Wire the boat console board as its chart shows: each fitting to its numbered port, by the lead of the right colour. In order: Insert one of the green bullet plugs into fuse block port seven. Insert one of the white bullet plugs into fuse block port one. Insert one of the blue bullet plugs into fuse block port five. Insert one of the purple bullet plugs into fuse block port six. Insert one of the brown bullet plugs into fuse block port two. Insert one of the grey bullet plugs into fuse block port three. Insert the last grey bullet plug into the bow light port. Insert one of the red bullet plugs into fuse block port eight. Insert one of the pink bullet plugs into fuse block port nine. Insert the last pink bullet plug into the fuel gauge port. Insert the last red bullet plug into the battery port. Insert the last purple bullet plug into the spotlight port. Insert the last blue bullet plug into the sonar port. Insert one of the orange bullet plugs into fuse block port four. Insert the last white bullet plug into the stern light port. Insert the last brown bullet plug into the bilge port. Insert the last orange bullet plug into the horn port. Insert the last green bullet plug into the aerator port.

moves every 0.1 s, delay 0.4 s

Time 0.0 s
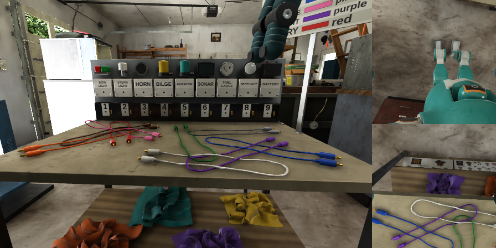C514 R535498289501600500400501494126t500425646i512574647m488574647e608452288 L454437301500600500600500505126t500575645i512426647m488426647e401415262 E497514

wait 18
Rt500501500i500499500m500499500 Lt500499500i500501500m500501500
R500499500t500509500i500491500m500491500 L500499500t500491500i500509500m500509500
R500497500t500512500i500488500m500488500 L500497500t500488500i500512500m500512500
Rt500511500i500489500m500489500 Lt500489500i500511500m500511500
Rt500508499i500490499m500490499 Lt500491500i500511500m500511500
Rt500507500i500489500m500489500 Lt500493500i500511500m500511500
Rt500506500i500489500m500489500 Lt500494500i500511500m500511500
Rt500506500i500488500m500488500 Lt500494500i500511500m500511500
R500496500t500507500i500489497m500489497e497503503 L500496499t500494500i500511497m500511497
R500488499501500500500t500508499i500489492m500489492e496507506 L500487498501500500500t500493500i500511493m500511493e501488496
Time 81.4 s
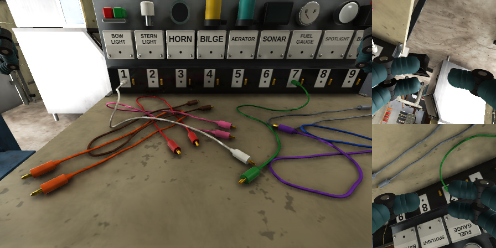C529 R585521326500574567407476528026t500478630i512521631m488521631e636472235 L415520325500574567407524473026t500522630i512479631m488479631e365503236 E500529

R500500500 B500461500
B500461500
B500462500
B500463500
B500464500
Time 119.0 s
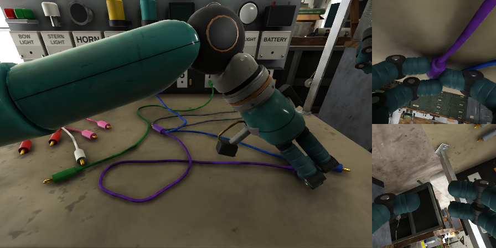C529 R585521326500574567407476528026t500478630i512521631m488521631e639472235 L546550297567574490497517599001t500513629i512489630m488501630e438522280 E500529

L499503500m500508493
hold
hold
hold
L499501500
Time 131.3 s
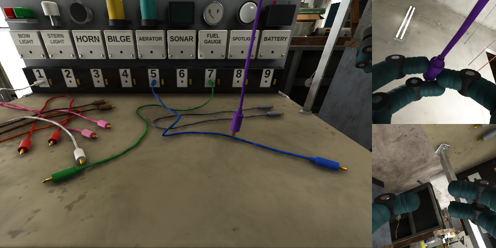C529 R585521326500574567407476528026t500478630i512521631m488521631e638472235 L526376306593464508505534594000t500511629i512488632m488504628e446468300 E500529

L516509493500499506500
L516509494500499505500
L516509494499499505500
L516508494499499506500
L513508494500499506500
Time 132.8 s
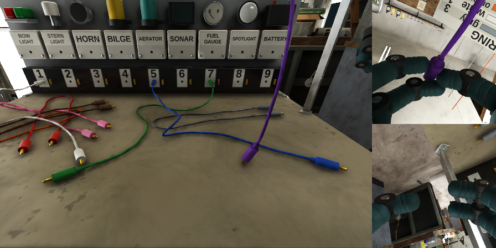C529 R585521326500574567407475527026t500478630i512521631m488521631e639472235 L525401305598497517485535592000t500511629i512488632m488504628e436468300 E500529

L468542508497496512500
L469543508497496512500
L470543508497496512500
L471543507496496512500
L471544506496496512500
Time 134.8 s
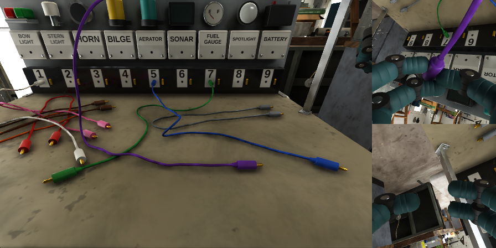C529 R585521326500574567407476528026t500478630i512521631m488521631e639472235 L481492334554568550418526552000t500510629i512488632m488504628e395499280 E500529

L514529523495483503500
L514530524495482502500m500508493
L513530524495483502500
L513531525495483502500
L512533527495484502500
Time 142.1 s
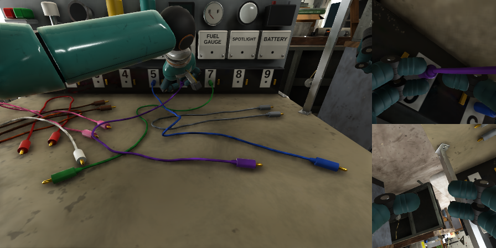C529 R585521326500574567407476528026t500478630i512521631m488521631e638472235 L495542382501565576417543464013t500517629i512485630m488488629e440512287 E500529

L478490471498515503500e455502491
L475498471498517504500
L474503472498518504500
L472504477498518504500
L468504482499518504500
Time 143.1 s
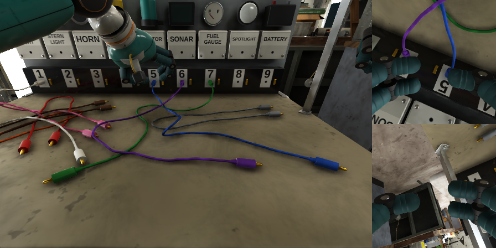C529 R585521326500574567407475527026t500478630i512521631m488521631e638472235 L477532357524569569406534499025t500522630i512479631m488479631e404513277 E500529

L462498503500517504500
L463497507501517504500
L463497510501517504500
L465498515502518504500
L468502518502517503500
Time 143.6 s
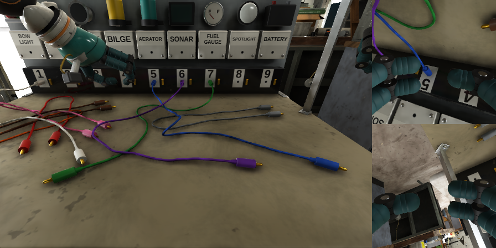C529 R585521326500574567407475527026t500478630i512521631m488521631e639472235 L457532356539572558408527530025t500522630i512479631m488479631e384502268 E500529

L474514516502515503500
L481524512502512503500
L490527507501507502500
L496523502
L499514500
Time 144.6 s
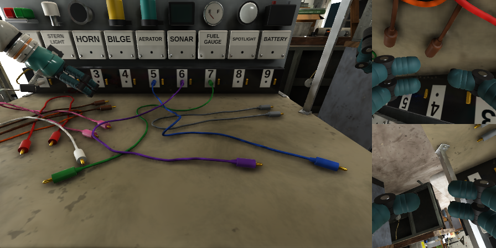C529 R585521326500574567407476528026t500478630i512521631m488521631e639472235 L433543365554574540428517567025t500522630i512479631m488479631e384500269 E500529

L504513502500503501500
L504516502500503500500
L502516501500501500500
L504511502
L508506504
L507503504
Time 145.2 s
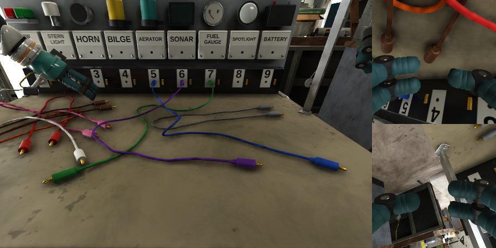C529 R585521326500574567407476528026t500478630i512521631m488521631e639472235 L434546365554574539429516568025t500522630i512479631m488479631e386501270 E500529

L503504502
L501504501
hold
hold
Lt500496500i500503501m500504500
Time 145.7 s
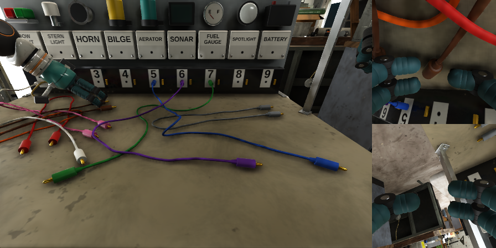C529 R585521326500574567407476528026t500478630i512521631m488521631e638472235 L437551367555574538430516569025t500522630i512480630m488479631e389504272 E500529

Li500504501m500505500
Lt500496500m500505500
Lt500497500i500504501m500505500
Lt500497500i500504501m500505500
Lt500497500i500504501m500505500
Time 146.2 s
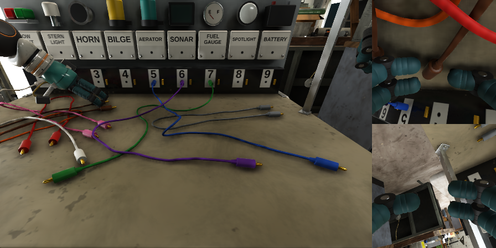C529 R585521326500574567407476528026t500478630i512521631m488521631e638472235 L437551367555574538430516569025t500522629i512480629m488480631e389504272 E500529

Lt500497500i500504501m500505500
Lt500497500i500504501m500499500
L499504500t500496500i500504501m500498500
Lt500501500i500504501
Li500504501
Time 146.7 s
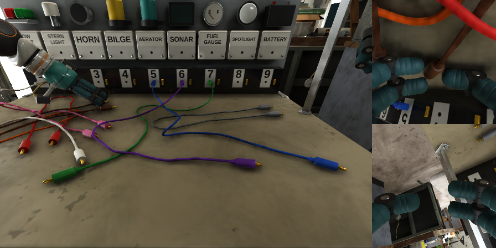C529 R585521326500574567407475528026t500478630i512521631m488521631e638472236 L437551367555574538430516569013t500516630i512483630m488487631e389504272 E500529

Li500505501
hold
Li500505501
hold
Li500505500
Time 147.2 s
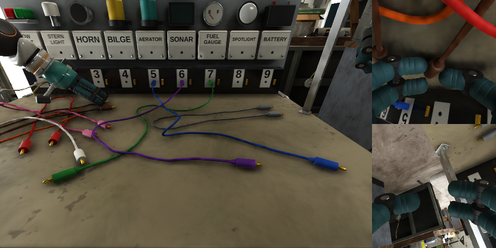C529 R585521326500574567407475528026t500478630i512521631m488521631e638472236 L437551367555574538430516569011t500514630i512486630m488487631e389504272 E500529

Li500505500
Li500505500
Lt500499500i500500501
Lt500493496i500505498m500506497
Lt500486491i500510494m500511494
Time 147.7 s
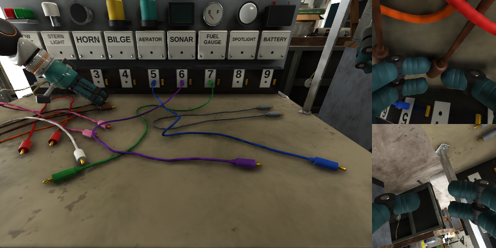C529 R585521326500574567407475528026t500478630i512521631m488521631e638472236 L438550367555574538430516569011t500515630i512488630m488487631e389504272 E500529

Lt500483488i500515491m500514492
Lt500484489
Lt500484489i500518490m500506497
Li500519490m500503500
L499504499t500485490i500520490
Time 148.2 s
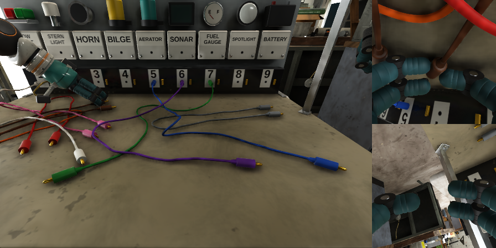C529 R585521326500574567407475528026t500478630i512521631m488521631e638472235 L437550367555574539430516569006t500513629i512488630m488491628e389504272 E500529

Lm500503500
hold
Lt500485490i500521489m500504499
L499503499
hold
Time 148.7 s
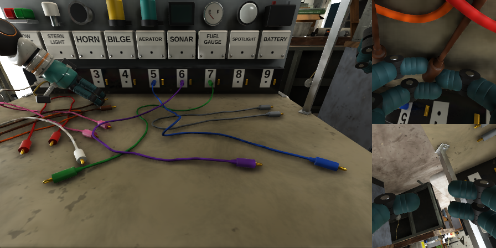C529 R585521326500574567407476528026t500478630i512521631m488521631e638472235 L437550367555574539430516569000t500510628i512487630m488500624e389504272 E500529

L500499499
L500494498
L500484495t500486490i500520488m500502498
L500476490t500490493i500517490m500499500
L499477484t500493496i500515492m500497502
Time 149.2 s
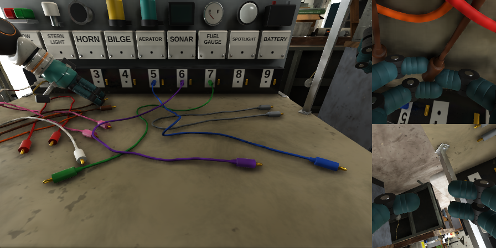C529 R585521326500574567407476528026t500478630i512521631m488521631e638472235 L437550367555574538430516569000t500510629i512488631m488501625e389504272 E500529

L500482481t500494496i500514492m500496502
L500489487
Lt500492495i500515491m500499500
Lt500490493i500517490m500501499
Lt500489493i500517489m500502499
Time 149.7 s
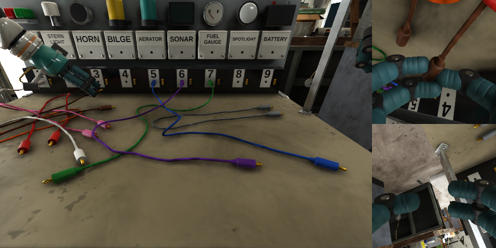C529 R585521326500574567407476527026t500478630i512521631m488521631e638472235 L437542363554575539429516569000t500510630i512488632m488500626e384500269 E500529

hold
Lt500491494i500516490m500500501
Lt500494497i500514492m500498502
L501500500
Lt500492495i500516490m500499500
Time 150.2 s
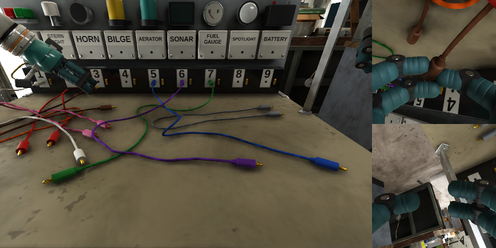C529 R585521326500574567407476528026t500478630i512521631m488521631e639472235 L437539360555574538429516569000t500510630i512488632m488499626e382499266 E500529

Lt500490493i500517489m500501499
Lt500489493m500502499
hold
Lt500491495i500516490m500500501
L500496500t500494497i500514491m500497502
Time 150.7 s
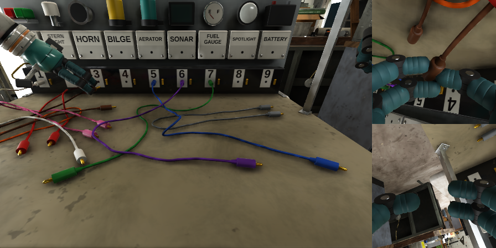C529 R585521326500574567407476528026t500478630i512521631m488521631e639472235 L437539360555574538430516569000t500511630i512488632m488499626e382499266 E500529

L499483499500498500500m500498501e495489500
L498468499500496499500t500491495i500516489m500499500e491482499
L497456499500494499500t500490493i500517488m500501499
L497450499500492497500t500489493i500518488m500502499
L496446499503491494500
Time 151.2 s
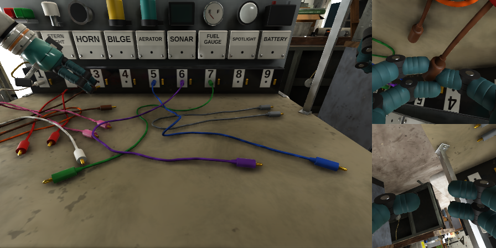C529 R585521326500574567407476528026t500478630i512521631m488521631e639472235 L437538360555574538429516569000t500511630i512488632m488499626e382499266 E500529

L495446498505491491500t500490494m500501500
L494446497507491489500t500494497i500515491m500498502
L493446497508491489500m500497502
L493446498509491489500t500493496i500516490m500499501e488484485
L493446498509491489500t500491494i500517488m500500499e489483485
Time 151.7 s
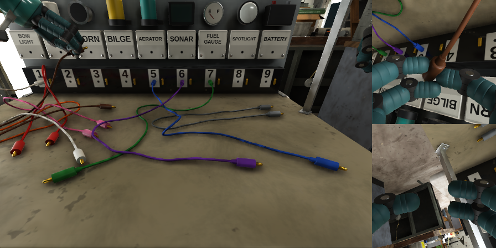C529 R585521326500574567407476528026t500478630i512521631m488521631e638472235 L435512359553570548422519559000t500510630i512488632m488500626e376488265 E500529

L493447497510491490500t500489493i500518487m500502499e490484486
L494447497510492491500m500501499
L494446498510492491500t500492496i500516489m500499501
L493444498511491490500t500494497i500515490m500497502
L494447498511491491500
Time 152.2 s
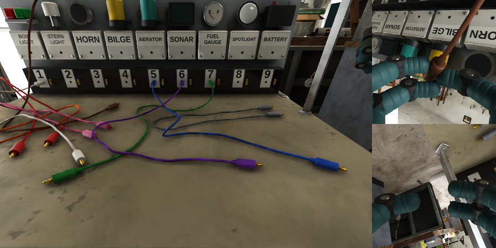C529 R585521326500574567407475527026t500478630i512521631m488521631e639472235 L432482358555549567417527549000t500511630i512489632m488499626e369480257 E500529

L494447498512491492500t500493496i500516489m500499501
L495446497512491492500t500491495i500517488m500501500
L495446497512492493500t500489494i500519487m500502499
L495446498512492494500t500487492i500520485m500503498
L495445499512491494500t500486491i500521484m500504498
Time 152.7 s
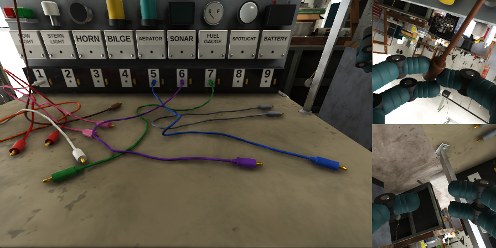C529 R585521326500574567407476528026t500478630i512521631m488521631e639472235 L428452357549526583415532541000t500511630i512489632m488499626e366472252 E500529

L495447499512491494500t500485490i500522483m500504497
L495447499512491494500
L496446498513492495500
L496446498513492496500
L496448499513491496500
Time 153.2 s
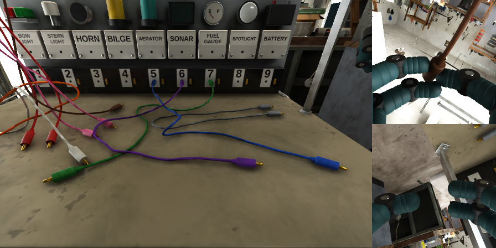C529 R585521326500574567407476528026t500478630i512521631m488521631e639472235 L425422356537501593413535534000t500510630i512488632m488500626e367467253 E500529

L495447499513491496500
L496449499512491497500
L496454499511492498500
L497463499509494499500
L498474499506496500500
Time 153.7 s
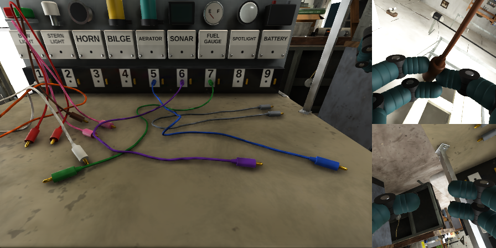C529 R585521326500574567407476528026t500478630i512521631m488521631e639472235 L422392355521475595411535529000t500510630i512488632m488501625e373463264 E500529

L499486500503498500500
hold
hold
hold
hold
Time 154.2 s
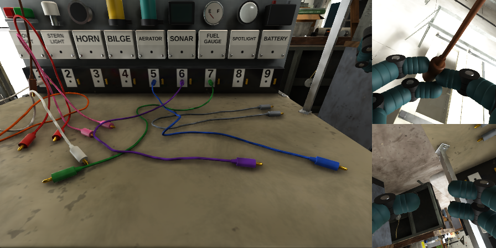C529 R585521326500574567407476528026t500478630i512521631m488521631e638472235 L420372355510460591409533524000t500510630i512488632m488501625e382457273 E500529

hold
hold
hold
Lt500486491i500523482
hold
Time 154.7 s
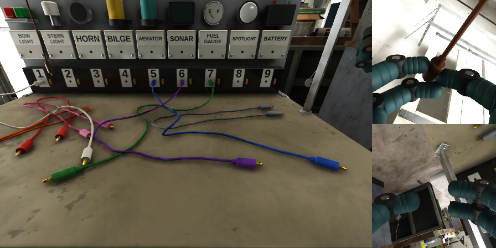C529 R585521326500574567407476528026t500478630i512521631m488521631e639472235 L420372355509460591409533524000t500510630i512488632m488501625e382456274 E500529

hold
hold
hold
hold
hold
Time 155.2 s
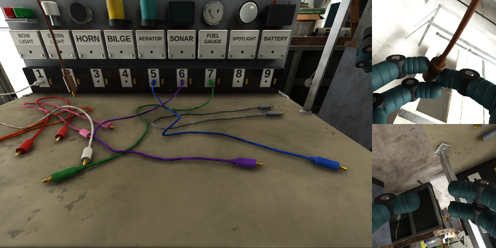C529 R585521326500574567407476528026t500478630i512521631m488521631e639472235 L420372355509460591409533524000t500510630i512489632m488501625e382456274 E500529

hold
hold
hold
hold
hold
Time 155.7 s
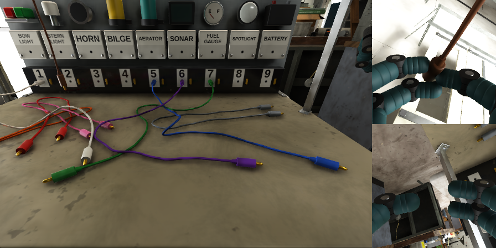C529 R585521326500574567407476528026t500478630i512521631m488521631e639472235 L420372355509460591409533524000t500510630i512489632m488501625e382456274 E500529

hold
hold
hold
hold
hold
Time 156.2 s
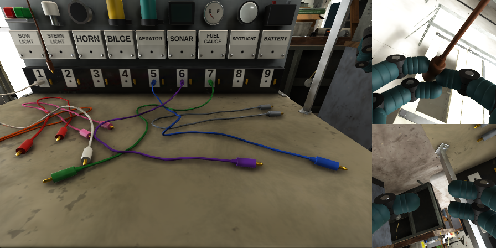C529 R585521326500574567407476528026t500478630i512521631m488521631e639472235 L420372355509460591409533524000t500510630i512489632m488501625e382456274 E500529

Lt500486493i500523481
hold
hold
hold
hold
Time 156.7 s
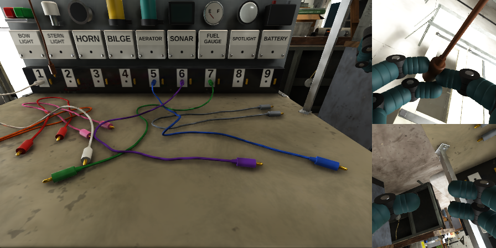C529 R585521326500574567407476528026t500478630i512521631m488521631e639472235 L420372355509460591409533524000t500510630i512489632m488501625e382456274 E500529

hold
hold
hold
hold
hold
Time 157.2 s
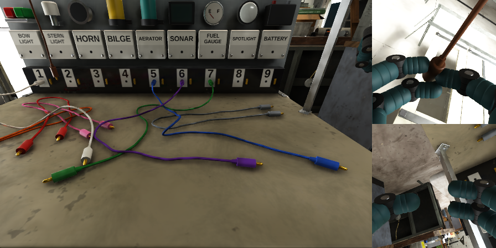C529 R585521326500574567407476528026t500478630i512521631m488521631e639472235 L420372355509460591409533524000t500510630i512488632m488501625e382456274 E500529

hold
hold
hold
Lt500487493i500523480
hold
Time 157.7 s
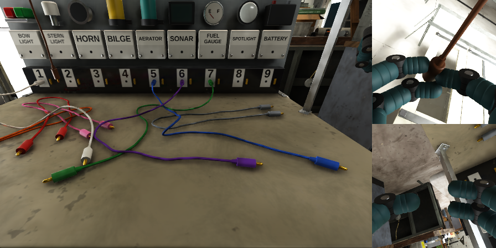C529 R585521326500574567407476528026t500478630i512521631m488521631e639472235 L420372355509460591409533524000t500510630i512488632m488501625e382456274 E500529

hold
hold
hold
hold
hold
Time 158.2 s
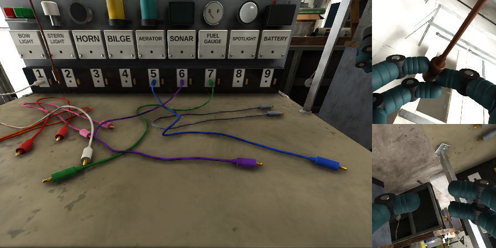C529 R585521326500574567407476528026t500478630i512521631m488521631e639472235 L420372355509460591409533524000t500510630i512488632m488501625e382456274 E500529

hold
hold
hold
hold
hold
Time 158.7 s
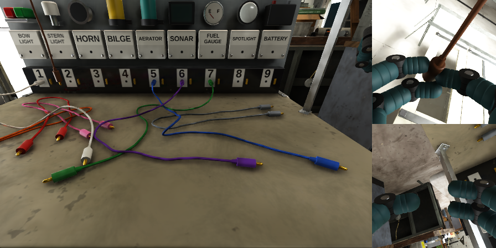C529 R585521326500574567407476528026t500478630i512521631m488521631e639472235 L420372355509460591409533524000t500510630i512488632m488501625e382456274 E500529

hold
Li500524479
hold
hold
hold
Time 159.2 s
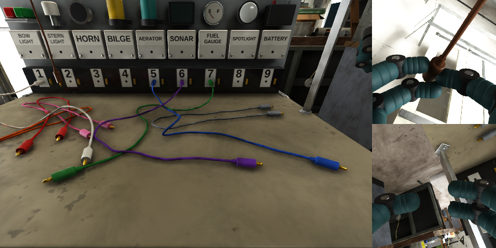C529 R585521326500574567407476528026t500478630i512521631m488521631e639472235 L420372355509460591409533524000t500510630i512488632m488501625e382456274 E500529

hold
hold
hold
hold
hold
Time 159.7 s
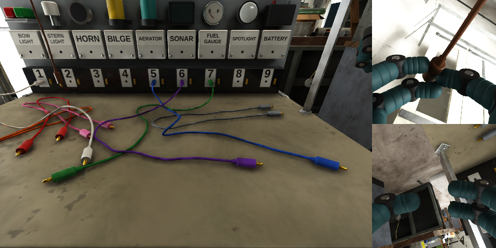C529 R585521326500574567407476528026t500478630i512521631m488521631e639472235 L420372355509460591409533524000t500510630i512489632m488501625e382456274 E500529

hold
hold
hold
hold
hold
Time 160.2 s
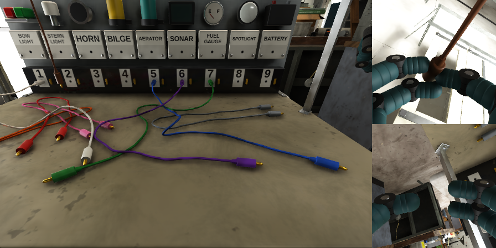C529 R585521326500574567407476528026t500478630i512521631m488521631e639472235 L420372355509460591409533524000t500510630i512489632m488501625e382456274 E500529

hold
hold
L509501494499506501500
L517503488499511501500
L520503485499513502500
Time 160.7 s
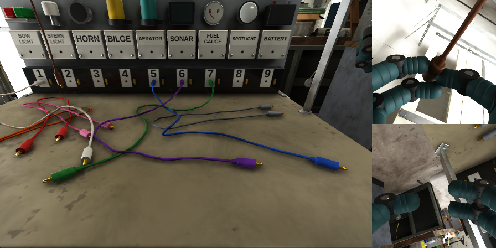C529 R585521326500574567407476528026t500478630i512521631m488521631e639472235 L420372355509460591409533524000t500510630i512489632m488501625e382456274 E500529

L521503486498514502500t500489495i500523479m500502498
L522502486498514502500t500492497i500521482m500500499
L522503486498514502500t500494498i500518486m500498501
L524504485498514502500t500496498i500515489m500497502
L528504482498514502500
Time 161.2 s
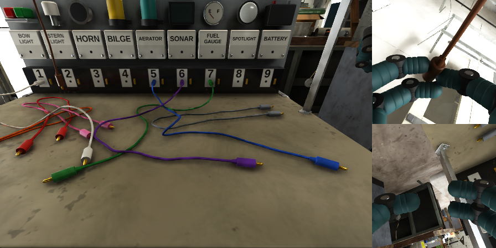C529 R585521326500574567407476528026t500478630i512521631m488521631e639472235 L428373350524462589413532537000t500510630i512489632m488501625e380456272 E500529

L535505478498514502500t500494497i500516488m500499501
L542506474498514502500t500491496i500517487m500501500
L544507473498514502500t500489494i500518486m500502499
L544506474498514502500
L544506474498514502500t500489494i500519485
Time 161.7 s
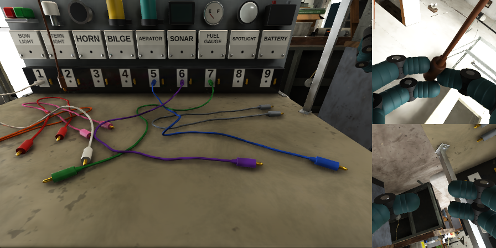C529 R585521326500574567407476528026t500478630i512521631m488521631e639472235 L442375341548467581424531557001t500511631i512489632m488499626e378456269 E500529

L545507473498514502500t500492496i500518487m500499500
L544506473498514502500t500495498i500515489m500497501
L544506473498514503500
L545507473498514503500t500494497i500516488m500499501
L544507473498514502500t500491496i500517487m500501500
